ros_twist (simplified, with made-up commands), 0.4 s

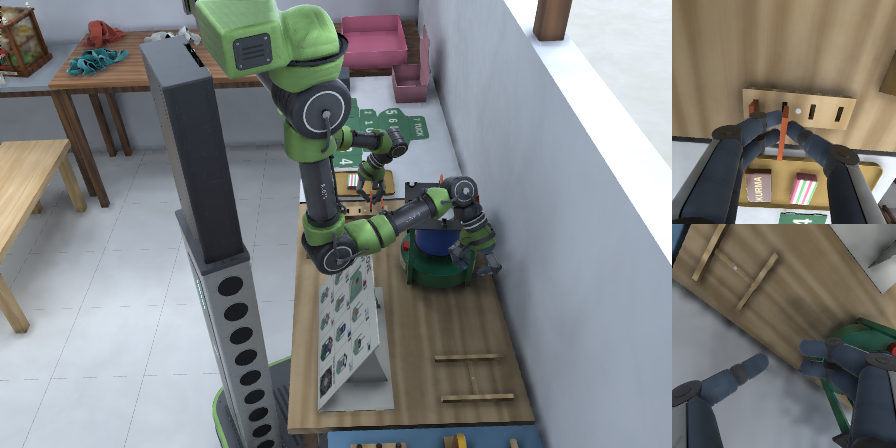R 470 -288 231, 0 0 -100, -37 93 0, 30, tips 0 -24 129, 12 23 131, -12 23 131. L 481 286 66, 0 0 -100, -91 42 1, 1, tips 0 9 145, 12 -9 147, -12 -9 147. Base. Camera -277 -1128 1327, 31 70 -65, 90 -43 -4

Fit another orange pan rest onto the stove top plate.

right_twist: {linear: {x: 0.000, y: 0.000, z: 0.000}, angular: {x: 0.00, y: 0.00, z: 0.00}}
right_gripper: {position: 0.030}
right_thumb: {thumb_x: 0.000, thumb_y: 0.000, thumb_z: 0.000}
right_index: {index_x: 0.000, index_y: 0.000, index_z: 0.000}
right_middle: {middle_x: 0.000, middle_y: 0.000, middle_z: 0.000}
left_twist: {linear: {x: -0.047, y: -0.036, z: 0.064}, angular: {x: -0.04, y: -0.02, z: -0.48}}
left_gripper: {position: 0.000}
left_thumb: {thumb_x: 0.000, thumb_y: 0.000, thumb_z: 0.000}
left_index: {index_x: 0.000, index_y: 0.000, index_z: 0.000}
left_middle: {middle_x: 0.000, middle_y: 0.000, middle_z: 0.000}
cmd_vel: {linear: {x: 0.000, y: 0.000}, angular: {z: 0.000}}
